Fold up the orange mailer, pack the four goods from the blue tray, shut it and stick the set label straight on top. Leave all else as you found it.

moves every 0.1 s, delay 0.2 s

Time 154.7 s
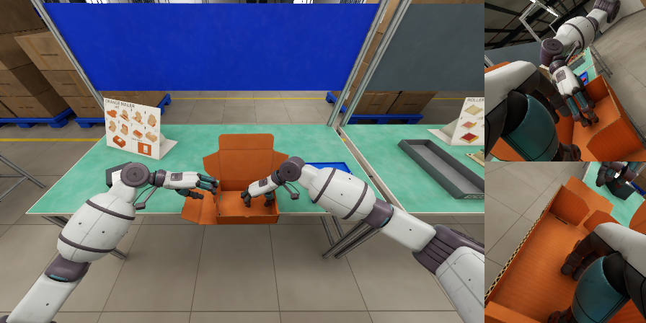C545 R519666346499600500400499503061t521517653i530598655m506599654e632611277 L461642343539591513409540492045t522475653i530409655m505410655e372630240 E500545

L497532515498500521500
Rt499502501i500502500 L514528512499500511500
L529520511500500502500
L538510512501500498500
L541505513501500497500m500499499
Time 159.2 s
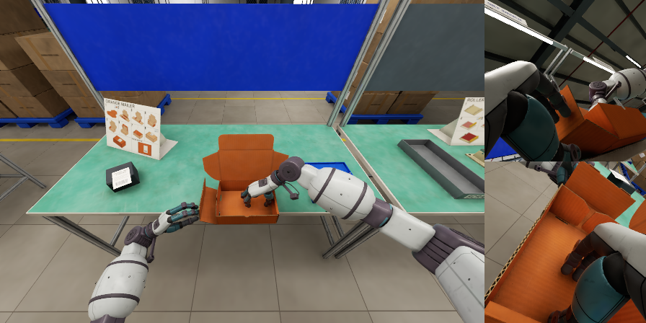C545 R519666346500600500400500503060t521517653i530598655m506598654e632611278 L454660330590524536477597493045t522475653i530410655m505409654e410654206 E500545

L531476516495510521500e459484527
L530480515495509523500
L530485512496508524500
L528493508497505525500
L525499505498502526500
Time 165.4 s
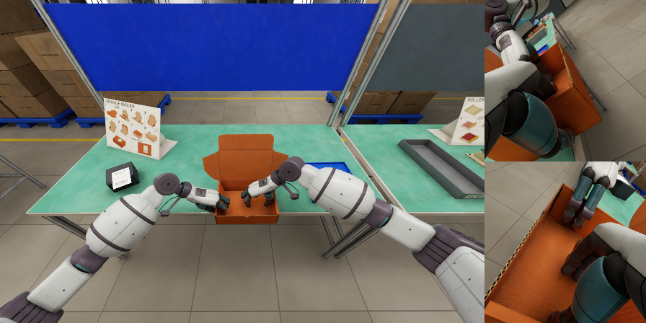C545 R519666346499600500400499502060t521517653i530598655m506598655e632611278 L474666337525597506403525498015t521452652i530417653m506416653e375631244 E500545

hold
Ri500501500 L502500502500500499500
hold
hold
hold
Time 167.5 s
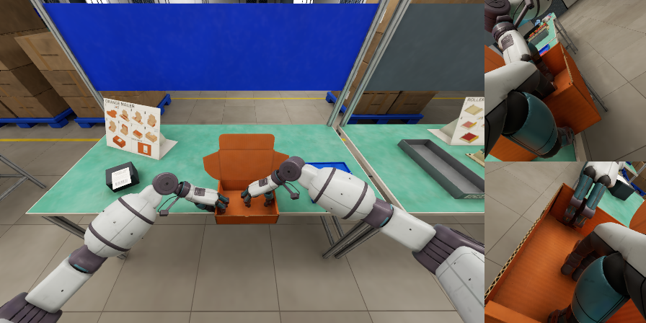C545 R519666346499600500400499503060t522518654i530598655m506598655e632611277 L473665337523597506403523497008t522447651i530420653m506418653e374630245 E500545

Rt500503499 Lt504471486i500515495
Lm500505498
Lt504471486
Rm500501500 L503496501
hold
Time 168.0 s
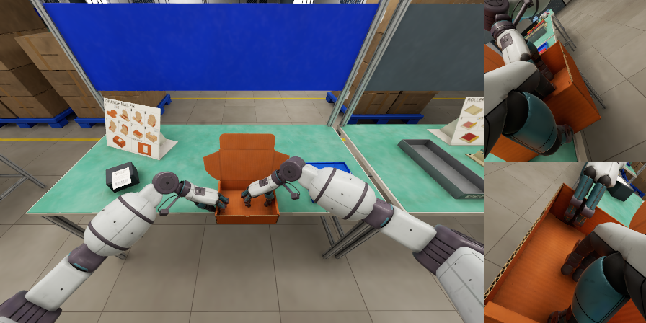C545 R519666346498600500400498503060t522517653i530598654m506598654e632611277 L473665337522597506403523497004t522446651i530422653m506420652e374630245 E500545

Rt500504500
Ri500503500 L502497502500500501500
L502498502500500505500
Rt500504500 L502500502500501510500
R501513499t500504500i500503501 L503501501500501514500t504471485i500517494m501506498
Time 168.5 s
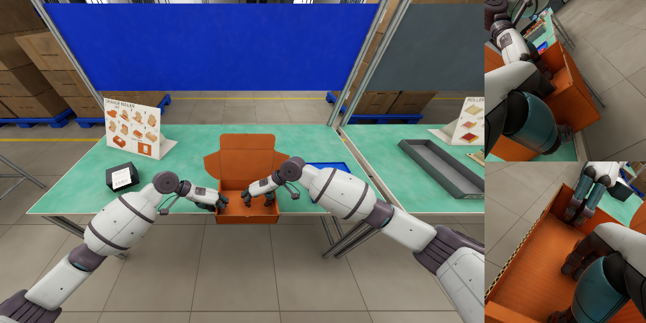C545 R519666346498600500400498503061t522517653i530598654m506598654e632611277 L472665337519598506402519497004t522445651i530422653m506420652e374629246 E500545

L504501501499500516500
Rm500500501 L504501501499500516500
L504501501500500515500
L503502501500500510500
L501502501
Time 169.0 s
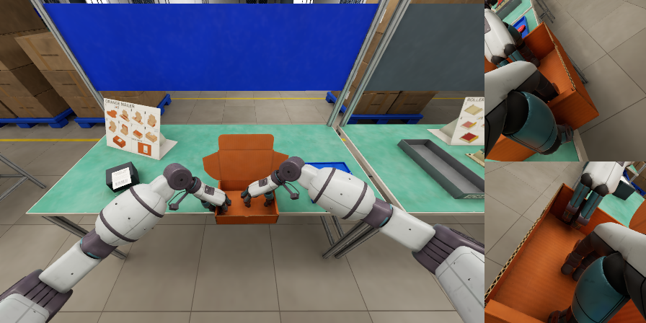C545 R519667346499600500400499503060t522518653i530598655m506599655e632611278 L473665337492600506400492497003t522445651i530422653m506421652e376627257 E500545

Rm500499500
hold
Rt500504501 Lt502477490i499512497m500504500
L502502501t501492497i500504499m500501500
L504501502t500501500i500499500m500499500
Rt500503500i501502500 L505501502
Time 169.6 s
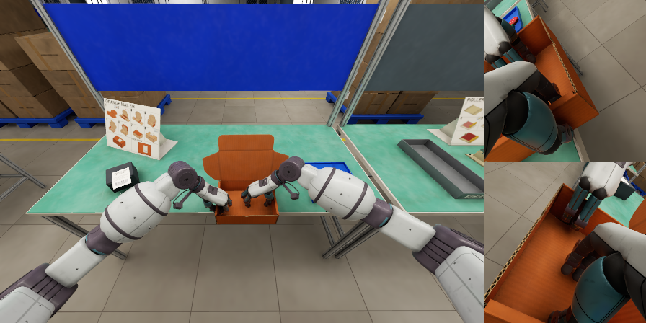C545 R519666346499600500400499503060t522518653i530599655m506599655e632611278 L473665337489599506401489497004t522446652i530422653m506421652e377627259 E500545

L505500502500501499500t500499499i500498500m500498500
Ri501502500 Lt500498499i500498500m500498500
Lt500498498i500497500m500497500
Rt500502500i500501500 Lt499506499i500492501m500492501
Lt499514500i500489502m500490502
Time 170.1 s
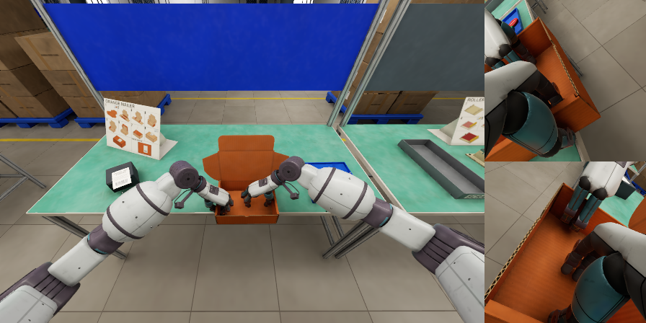C545 R519666346500600500400500503060t522518653i530599655m506598654e632611278 L474665337490599506401490498012t522452653i530420652m506419652e378627259 E500545

Lt499519500
L501500501t500514500m500497501
L500489501499500499500t500506500i500499500
Rm500501500 L499474501499500497500i500501500m499501500e497497503
L498464502500500496500t500499501i500502500m499502500
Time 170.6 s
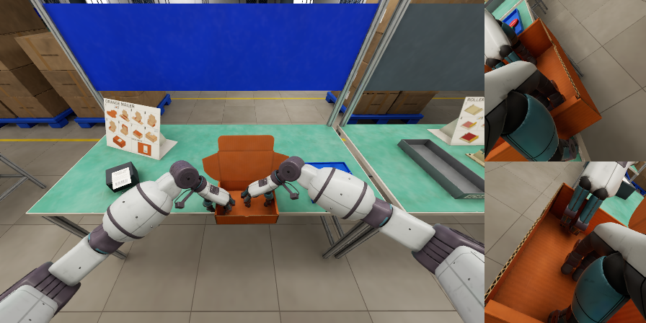C545 R519666346500600500400500503060t522518653i530599654m506598654e632611278 L475664337490599506401490498041t521470652i530409654m506409654e378627260 E500545

Ri500500501 L498462502500500496500i500503500m500503500
L493465507499500497500i500503500
Rt500501500 L486471513497500498500i500503500m500503500
L484488515497500499500
L487506513497499499500
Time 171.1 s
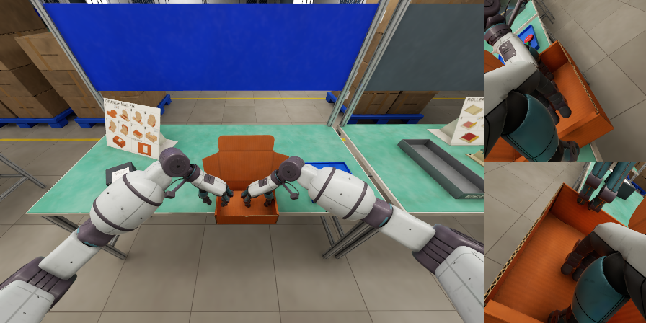C545 R519666346499600500400499503060t522518653i530598655m506599654e632611278 L473645339496600505400496498037t521470653i530412654m506412654e375622264 E500545

L492514507
Rt499502500 L497512503
Ri500501500 L500511502
L501512501
L500515501
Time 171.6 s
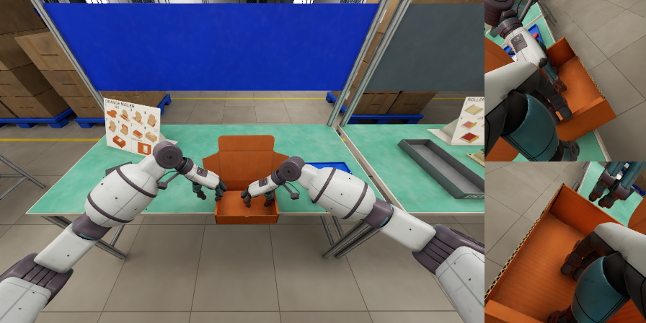C545 R519666346499600500400499503060t522518653i530598655m506599654e632611278 L468647343498600502400498497035t521470653i530414654m506414654e374622263 E500545

L499518501i499498501
Rt500501500 L498518502
Li499496502m500499501
Li500495503
Ri501500500 L497517502
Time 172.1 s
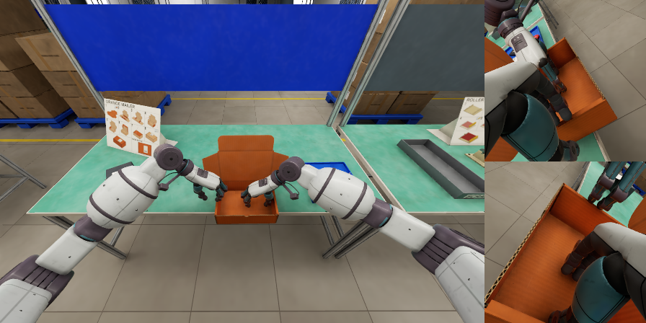C545 R519667347499600501400499503060t521518653i529599655m506599654e631611278 L468648343500600502400500497033t521470653i530417653m505415653e374622263 E500545

R501511500 L497516502t500502500i500492503m501497502
R501496500t501501500 L498506502t500505500i500487503m501493501
R500476500 L498492502t500509500i500482502m501488501
R500456502e508482508 L499479501t500511500i500477501m500484500
R502448500t500499500e509477509 L501468499502501502500t500511500i500486499
